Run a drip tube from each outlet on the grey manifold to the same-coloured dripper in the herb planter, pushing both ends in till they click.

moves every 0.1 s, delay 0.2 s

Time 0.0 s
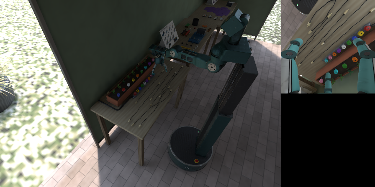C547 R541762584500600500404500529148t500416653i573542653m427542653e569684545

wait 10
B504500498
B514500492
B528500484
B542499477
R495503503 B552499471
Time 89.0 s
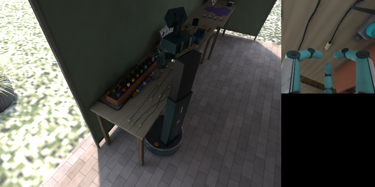C547 R560814656505599509410501544034t500475636i522512637m478513636e548753593

hold
hold
R500514496500496500500
R500526492500492500500
R500530492
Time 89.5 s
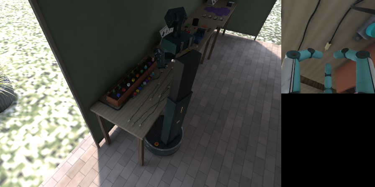C547 R560814657505599509410501544034t500475636i522512637m478513636e548753594

R500525496
R500519499
R500513500
R500508501
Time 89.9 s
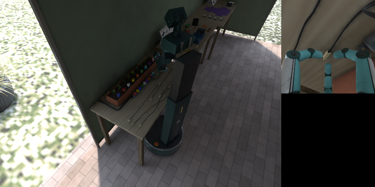C547 R560825654504599509407501538034t500475636i522512637m478513636e548755591

R500504500
hold
hold
R500501500t500506500i496497500m504498500
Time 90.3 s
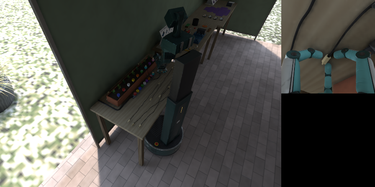C547 R560829654504599509407501538034t500475636i522512637m478513636e548754592

hold
Rm504498500
Rt500503500i496498500m504498500
Rt500503500i496498500m504498500
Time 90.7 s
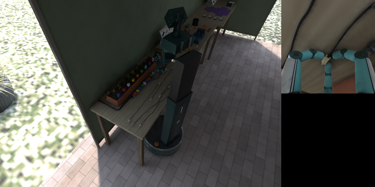C547 R560829654504599509407501538025t500480636i518511636m481511636e548754592

Rt500503500i496498500m504498500
Rt500498500i496498500m500500499
Ri496498500m500500499
Ri496498500
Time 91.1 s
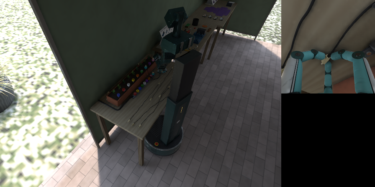C547 R560829654504599509407501538019t500482637i514508636m483510637e548754592

Ri496498500
Rt500505498i496498497m505497498
Rt500511494i489494491m512493492
Rt500512493i489493489m513492491
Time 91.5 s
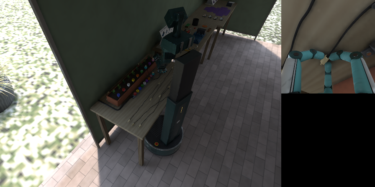C547 R560829654504599509407501538018t500480637i510506637m483510636e548754592

Rt500510495i490494493m510494494
R500499500i493496495
R500496500t500511494i492495495
R500492500t500512493i491495493m509495494
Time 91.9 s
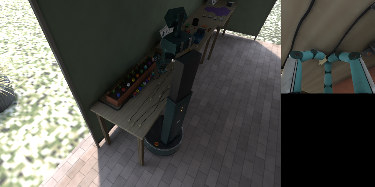C547 R560829654504599509407501538010t500481637i507504634m489507634e548754592

R500487500t500513492i490494492m510494493
R500482500t500514492i490494492
R500478500i489494491m511494492
R500481500t500515491i488493490m512493491
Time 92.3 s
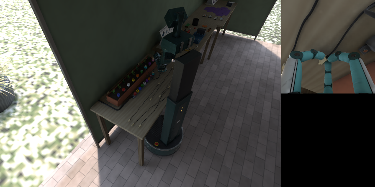C547 R560825654504599509407500538009t500481637i507504634m489506634e548755591

hold
Rt500517490i487493489m512493490
Rt500517489i487492488m513492489
R500500500
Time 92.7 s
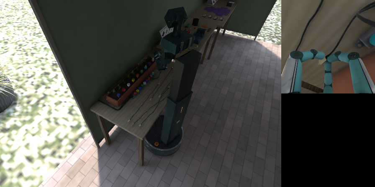C547 R560819654504599509407501538009t500481638i506504634m490506634e549756590

R500498500501501503500t500519488i486492487m514492488
R501495500502504508500
R502495499503508514500t500520487i485491486m515491487
R501497498503512519500t500521485i484491485m515491486
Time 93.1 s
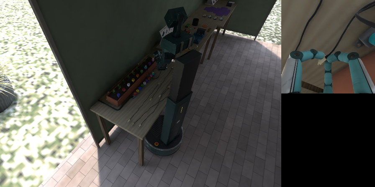C547 R560819654502599510408497539008t500480638i506503634m491505634e549756590

R501499498504514522500
R500499498505514524500m516491485
R498498497505514524500
R497495496504514524500
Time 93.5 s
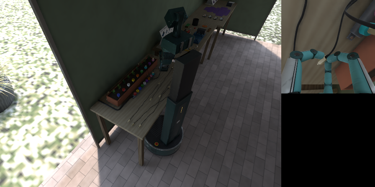C547 R560818654477596518420471553007t500480639i505503634m491505634e555758587

R496494495504514524500
R495492495504514524500
R494490493503514525500
R492489492503514525500
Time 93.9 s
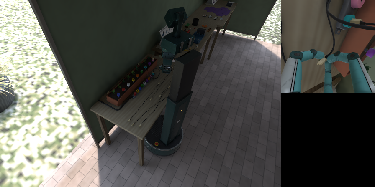C547 R558815652451581532448443564007t500480639i505503634m492505634e562760582

R491489491502513525500
R490488489502513525500t500523484i483490483m517490484
R488487487501513525500
R486488486501513525500t500524482i482490481m518490482
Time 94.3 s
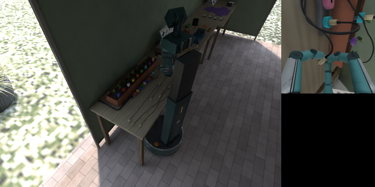C547 R554810649433559546484428568007t500480639i505503634m492505634e566764574

R485488485500512526500
R483489483499512526500
R481491482498511526500
R479493481497511525500
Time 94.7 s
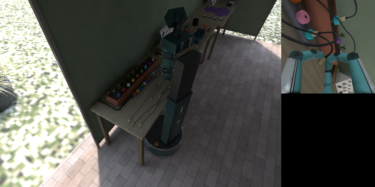C547 R548804644427532560523429567007t500480639i505503634m492505634e565767564

R478496480495511525500
R476498479494512525500
R475502479492511524500
R474507481491510522500
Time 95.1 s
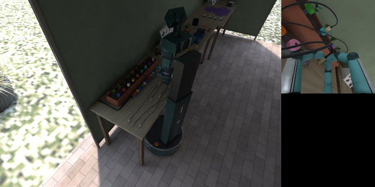C547 R539801636430510571557448563007t500480639i505503634m492505634e560770552

R476512486492509517500
R478514493494506511500
R484512498496503505500
R493506500498501502500
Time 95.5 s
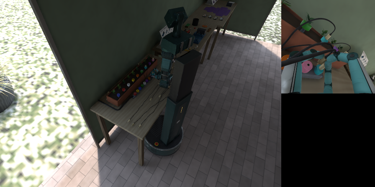C547 R529804630440500580577474558007t500480639i505503634m492505634e553771540

hold
R500500500
hold
hold
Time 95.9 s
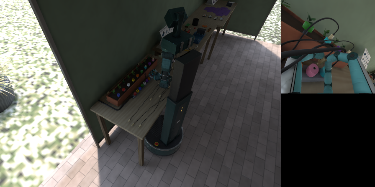C547 R526806630441500581579479557007t500480639i505503634m492505634e553771539

hold
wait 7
R502505500
R503510500
R502510501
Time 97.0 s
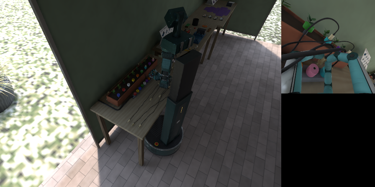C547 R526806630441500581579478557007t500480639i505503634m492505634e553771539

R500508501
R500507500
R500507499
R500508500
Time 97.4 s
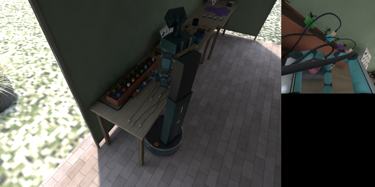C547 R527810630441500581579478557007t500480639i505503634m492505634e554771541

R499510500t500527480i480488478m520488479
R499511501t500528477i478487475m522487476
R499512500499500499500
R499513500t500529477
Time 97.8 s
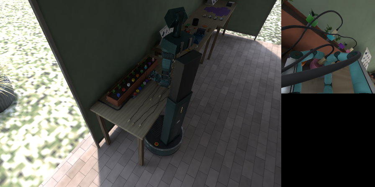C547 R527812630441499581579478557007t500480639i505503634m492505634e555771543

Ri477487474m522487475
R500510500
hold
hold
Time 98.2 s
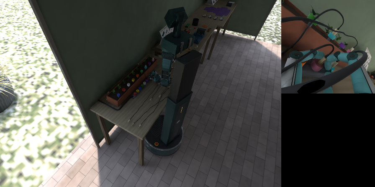C547 R527813630441498581579478557007t500480639i505503634m492505635e555771545

hold
R500506500
R500503500t500527478
R500502499t500524483i483490483m517490483
R501502499t500514492i496498495m506497495
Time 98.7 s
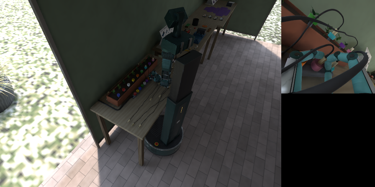C547 R527813630441499581579478557007t500480639i505503635m492505635e555771544

R502501498t500501497i511507501m492505501
R502500497t500498498i516509502m488507502
R503499497t500498497i517510502m487508502
Rt500498497i509505501m493504501
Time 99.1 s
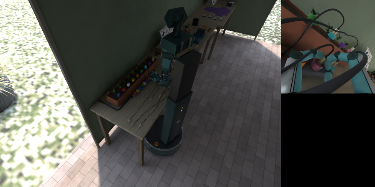C547 R527813629441500581579478557009t500479640i506504635m491505635e555771543

R501499500t500499497i502501500m498501500
hold
Rt500501500i498499500
Rt500501501
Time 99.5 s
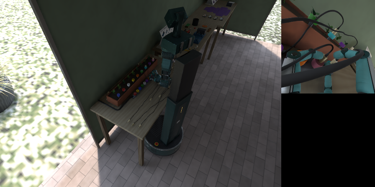C547 R528813629441500581579478557030t500477636i521512636m480511637e554771542

hold
Rt500500501
R502499498t500498501i502501500m499501500
R504497495t500497501
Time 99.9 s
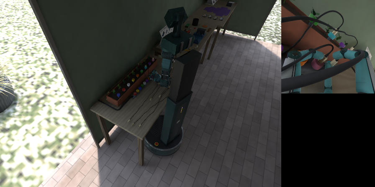C547 R527813629441500581579478557028t500478636i519511636m480511636e554771542

R507494491t500495500i504503500m496502500
R509492486
R512490484t500497500i504502500m496502500
R513489482t500496500i504503500m495503500
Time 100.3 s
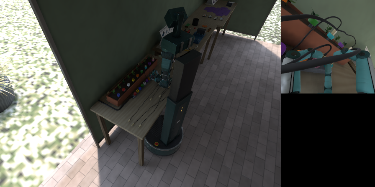C547 R530811626441500581579478557034t500474637i522513636m478512636e553771540

R514489481499501500500m497502500
R516491478496503501500
R516493478491507502500t500497501i503501501m498501501
R514493480484512503500t500496503i504502503m496502503
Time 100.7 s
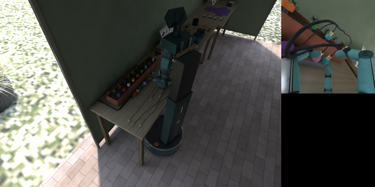C547 R535807618442501581579479557044t500470637i526515636m474515637e550771535

R511493483479516504500t500495504i505503506m495503506
R509493487477517504500t500494507i506503508m494504508
R508494490476517504500t500496505i503502505m496502505
R508494492476518504500t500494509i505503508m495503508
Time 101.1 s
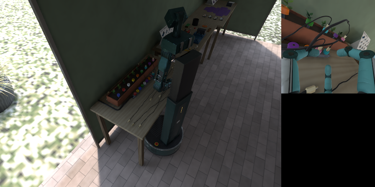C547 R541804610457520588589495545054t500465640i531518641m470518641e539768527

R507494493476518504500
R506494495476517504500
R506494497476517504500
R505495499476518504500t500499500
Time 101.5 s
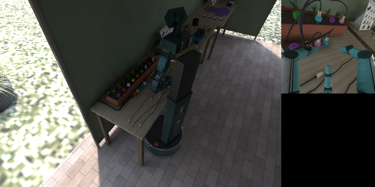C547 R545803607477549584597512519068t500458650i537521649m463521650e529764518

R504495501477518504500
R503494503477517504500
R502494506476517504500
R501494508476518505500
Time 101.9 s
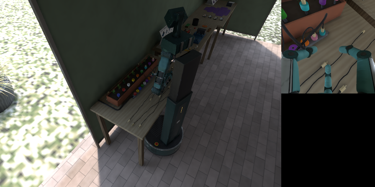C547 R547801606493574566598519489068t500458650i537521650m463521650e533762510

R500495510476518505500
R499496510476518504500
R498496511477518504500
R498497511478517504500
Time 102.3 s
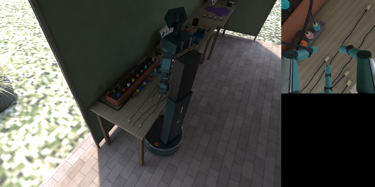C547 R548799609500592538590516459068t500457650i537521650m463521650e547767516

R498497511480514504500
R498497510485510503500
R498497507491507501500
R499499503496503500500
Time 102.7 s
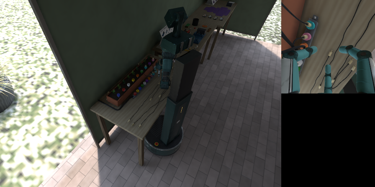C547 R547798613500600509578505437068t500458650i537521650m463521650e553771536

hold
hold
hold
Rt500502500i497498500m502499500
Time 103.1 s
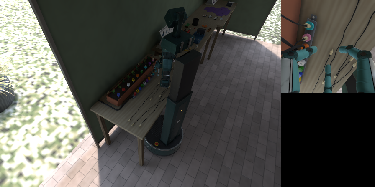C547 R547797614500600503575502434068t500458650i537521650m463521650e554771542

Rt500509498i489493497m511494497
Rt500502499i497498499m503498499
Rt500509497i489493496m512493496
Rt500496499i505503499m495503499
